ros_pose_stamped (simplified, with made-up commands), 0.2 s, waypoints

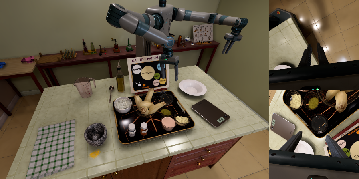R 366 -487 220, 24 -3 -97, -96 13 -25, 90. L 669 177 230, -7 -3 -100, 88 47 -8, 20. Base. Camera 565 -1285 777, -41 64 -65, 85 53 -1
right_pose: {position: {x: 0.3663, y: -0.4868, z: 0.2196}, orientation: {x: -0.654, y: 0.746, z: -0.093, w: 0.081}}
right_gripper: {position: 0.0898}
left_pose: {position: {x: 0.6693, y: 0.1771, z: 0.2302}, orientation: {x: -0.515, y: -0.856, z: 0.032, w: 0.021}}
left_gripper: {position: 0.0199}
base: {forward: 0.0000, left: 0.0000, turn_left: 0.000}

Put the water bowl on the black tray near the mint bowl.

right_pose: {position: {x: 0.3700, y: -0.4851, z: 0.2279}, orientation: {x: -0.655, y: 0.746, z: -0.093, w: 0.083}}
left_pose: {position: {x: 0.6693, y: 0.1770, z: 0.2303}, orientation: {x: -0.515, y: -0.856, z: 0.032, w: 0.021}}
base: {forward: 0.0001, left: 0.0001, turn_left: 0.000}
